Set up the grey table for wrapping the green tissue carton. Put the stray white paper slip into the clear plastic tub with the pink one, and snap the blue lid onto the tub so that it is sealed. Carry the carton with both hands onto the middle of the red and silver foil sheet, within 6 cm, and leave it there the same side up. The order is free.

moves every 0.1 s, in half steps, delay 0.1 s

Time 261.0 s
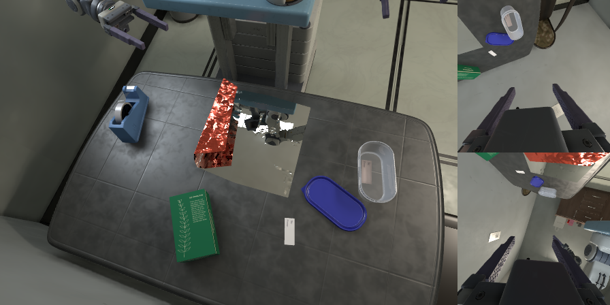C566 R434621386584512447550522584080e399545437 L572604366504543410592464487080e514532439

hold
R500504500 L500504500
R500512500e500512500 L500512500e500512500
R500526500e500526500 L500526500e500528500
R500540500e502540502 L500540500e498542500
R500552500e498550498 L500550500e502548500
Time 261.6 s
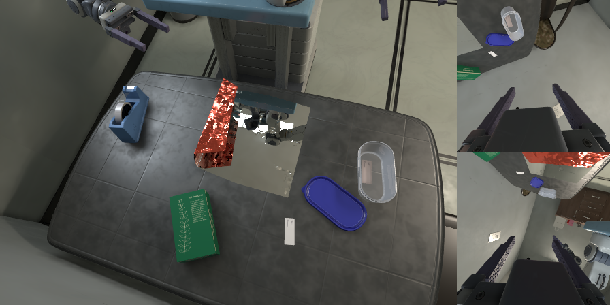C566 R434625386584512446550521584080e399549437 L572607366504543410592464487080e514536439

R500560500e493556493 L500558500e508550497
R500560500e493556493 L500560500e510548497
R500550500e498550498 L500552500e504548499
R500546500e500548500 L500548500e500548500
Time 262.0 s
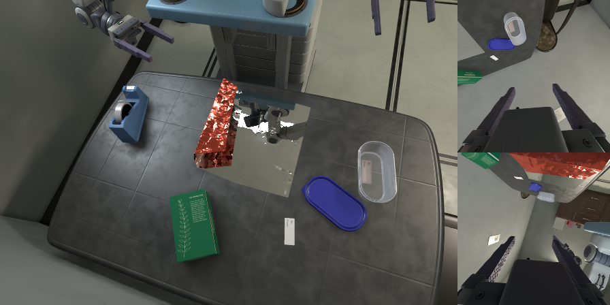C566 R434635386584512446550521584080e398559436 L572618366504543410592464487080e515545438

R500546500e500548500 L500548500e500548500
R500546500e502548502 L500548500e498548500
R500548500e502548502 L500548500e498550500
R500550500e500550500 L500550500e500550500
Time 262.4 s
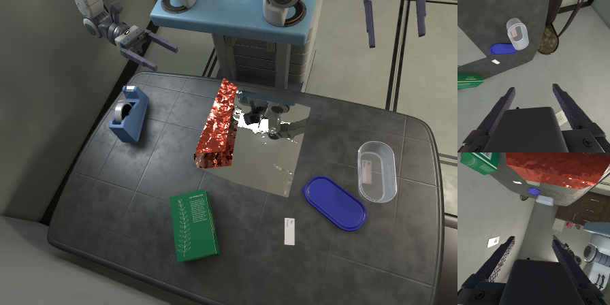C566 R434644386584512446550521584080e398567436 L572627366504543410592464487080e515554438

R500552500e498550500 L500550500e500550500
R500548500e500548500 L500548500e498550500
R500546500e502548502 L500546500e498550500
R500546500e502548502 L500548500e498550500
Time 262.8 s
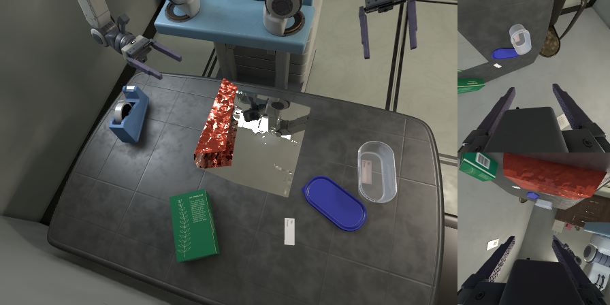C566 R434652386584512446550521584080e398574436 L572635366504543410592464487080e515560438

R500550500e500550500 L500550500e500550500
R500546500e502548504 L500546500e496550501
R500536500e509540509 L500536500e488550504
R500520500e509526509 L500520500e490534503
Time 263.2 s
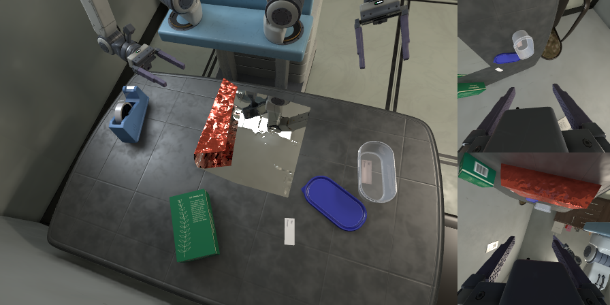C566 R434661386584512446550521584080e398585436 L572644366504543410592464487080e514572439

hold
hold
hold
hold
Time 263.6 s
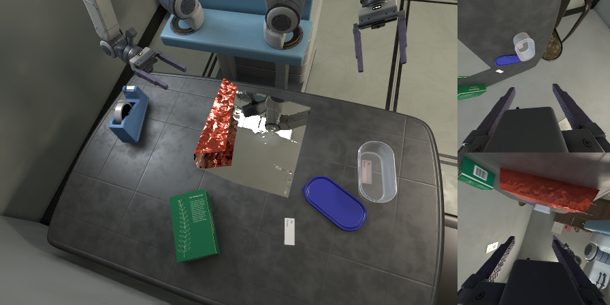C566 R434663386584512447550522584080e399586437 L572646366504543410592464487080e514574439

hold
L483516474507510479497
L465530448515522458493
R500502500 L448542424522536439500
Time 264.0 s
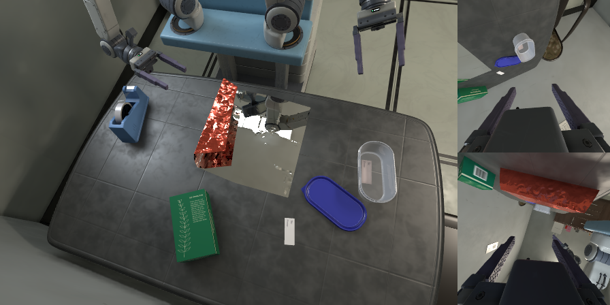C566 R434663386584512446550522584080e399586437 L571647363504545411589458483073e514574439

L443546415524542432496
L438550409525546430500
L438552409525548430497
L436552409526552432500
